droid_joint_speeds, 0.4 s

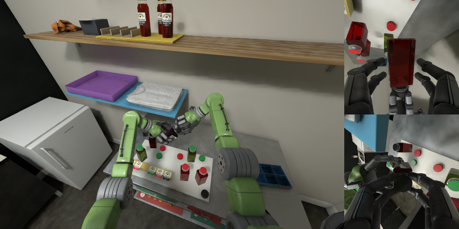R joints 3 24 71 5 85 -123 136, 624 -55 289, 0 67 -74, 3 -74 -67, 24, tips 18 -18 145, 18 22 146, -18 20 145, -18 -15 146. L joints -2 15 41 56 84 -115 -125, 626 -3 244, 17 -72 -67, 99 11 13, 67, tips 19 40 147, 18 -43 147, -18 -43 147, -18 39 147. Torso joints 773. Base. Camera 121 -3 829, 76 -2 -65, -3 -100 0

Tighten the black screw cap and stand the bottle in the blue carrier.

[0.00, 0.00, 0.00, 0.00, 0.00, 0.00, 0.00, 0.93, 0.000, 0.000, 0.000, 0.000, 0.000, 0.000, 0.000, 0.000, 0.000, 0.000, 0.000, 0.000, 0.07, -0.05, 0.10, 0.02, 0.11, -0.14, 0.12, 0.49, 0.000, -0.003, -0.001, 0.000, 0.009, 0.000, 0.000, 0.010, 0.000, 0.000, 0.000, 0.000, 0.000, 0.000, 0.000, 0.000]
